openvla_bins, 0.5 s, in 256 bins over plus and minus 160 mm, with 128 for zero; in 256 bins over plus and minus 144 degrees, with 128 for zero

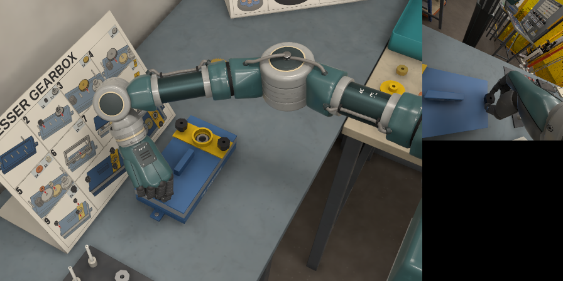R -106 103 1139, 0 62 78, 59 63 -50, 13, tips 15 27 124, 15 64 126, 7 45 62, -10 43 56, -22 42 50. Base. Camera 1043, 0 -61 -79

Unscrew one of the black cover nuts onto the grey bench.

127 127 128 129 147 152 54 128 120 129 128 137 129 128 128 130 128 127 130 128 128 129 128 128 128
